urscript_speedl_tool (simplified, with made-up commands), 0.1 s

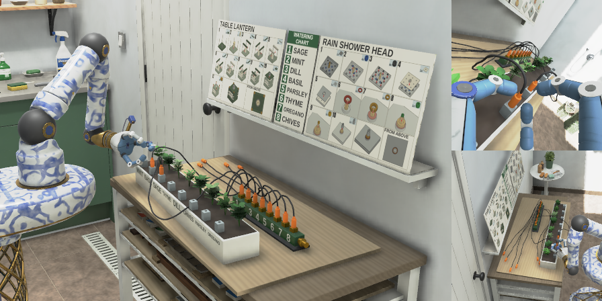R -261 612 1864, 83 6 -56, -55 -5 -83, 30, tips 0 -23 133, 20 12 132, -20 12 132. Base. Camera 1623, 0 31 95, 100 0 0

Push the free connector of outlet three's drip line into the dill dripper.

speedl(in_tool([0.155, -0.090, -0.055, -0.55, -0.34, 0.01]), a=5)
rq_move(202)
set_thumb([0.000, 0.000, 0.000])
set_index([0.000, 0.000, 0.000])
set_middle([0.000, 0.000, 0.000])
set_base([0.000, 0.000, 0.00])
